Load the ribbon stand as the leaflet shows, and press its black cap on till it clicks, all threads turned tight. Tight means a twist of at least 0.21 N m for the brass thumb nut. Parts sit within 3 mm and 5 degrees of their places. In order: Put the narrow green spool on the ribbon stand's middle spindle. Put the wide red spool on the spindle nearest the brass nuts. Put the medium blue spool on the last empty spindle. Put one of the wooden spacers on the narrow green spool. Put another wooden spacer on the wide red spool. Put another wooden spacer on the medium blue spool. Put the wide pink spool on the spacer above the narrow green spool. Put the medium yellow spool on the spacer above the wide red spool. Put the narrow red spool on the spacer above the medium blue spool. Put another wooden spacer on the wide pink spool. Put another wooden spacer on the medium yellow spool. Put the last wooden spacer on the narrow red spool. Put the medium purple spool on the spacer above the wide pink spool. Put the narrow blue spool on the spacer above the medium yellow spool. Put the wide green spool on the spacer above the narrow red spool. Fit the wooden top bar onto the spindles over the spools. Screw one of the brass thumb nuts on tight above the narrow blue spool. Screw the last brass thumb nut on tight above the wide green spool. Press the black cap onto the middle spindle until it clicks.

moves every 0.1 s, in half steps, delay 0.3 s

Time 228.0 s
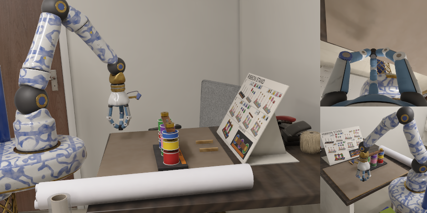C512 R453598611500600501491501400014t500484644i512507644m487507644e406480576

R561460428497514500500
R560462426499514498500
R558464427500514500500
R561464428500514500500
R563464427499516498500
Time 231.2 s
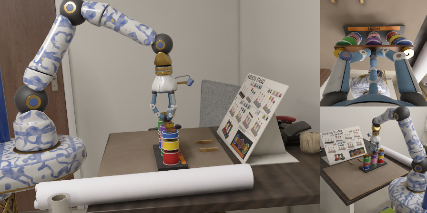C512 R501579554502600502456503410013t500485644i512507644m487507644e425484562

R500516500
hold
hold
R500518500
R500522500
R501522502
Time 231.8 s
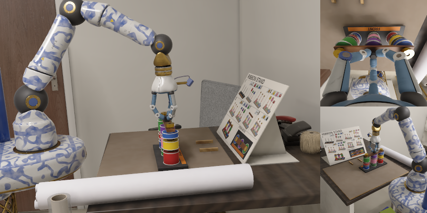C512 R501579554503600502457503410013t500485644i512507643m487507643e425484562

R500522500
R500524500
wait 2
R500516500
R500508500
R500504500
R500500500
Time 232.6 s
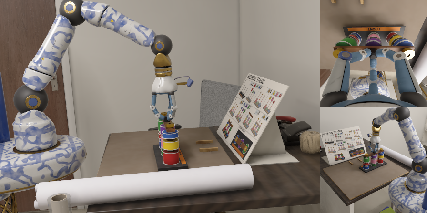C512 R501579554503600502457503410013t500485644i512507643m487506643e425484562

R500498500
R500496500
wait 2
Rt500511495i487492492m514492492
Rt500499500i499500500m501500500
Ri501500500m499500500
Rt500499500i501501500m499501500
Rt500499499m499501499
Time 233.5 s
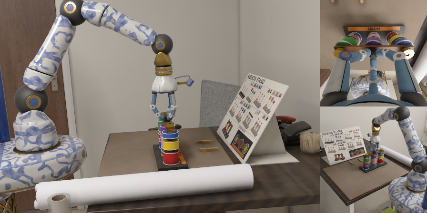C512 R501579554502600502457503410014t500484644i512507644m487507644e425484562

Ri500500499
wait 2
R500492500t500501500
R500476500
R497450500t500494501i507504501m494504501
R489422498t500485502i514508502m487508502
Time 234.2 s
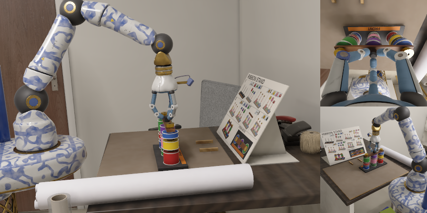C512 R501578554502600502456503410019t500481644i514509644m484508644e425484562

R467412499t500482502i517509502m485509502
R439422498501500502500t500487502i513507502m488507502
R419438495t500493501
R411450494m496503501
R420462496500498503500i502501500
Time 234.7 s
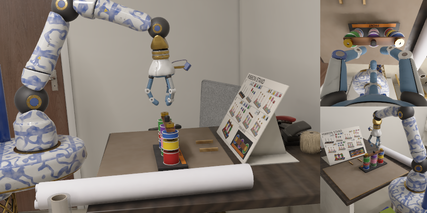C512 R498563554503600502457503410043t500469645i525515645m475514645e417479559

R444474499
R470486500
R487494499
hold
hold
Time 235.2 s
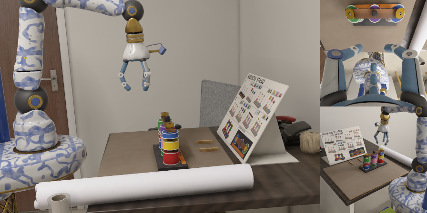C512 R477549552503600503457503410059t500462646i533519646m467519647e395473549

hold
hold
hold
hold
hold
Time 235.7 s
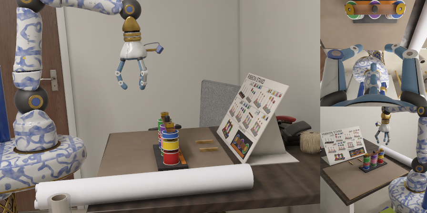C512 R476549552502600502457503410060t500462646i533519646m467519647e394473548

hold
hold
hold
hold
hold
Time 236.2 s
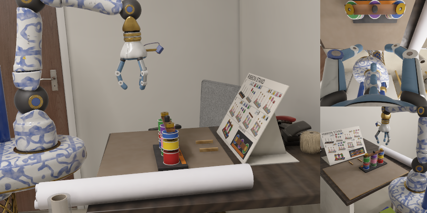C512 R476549552502600502457503410060t500462646i533519646m467519647e394473548

done
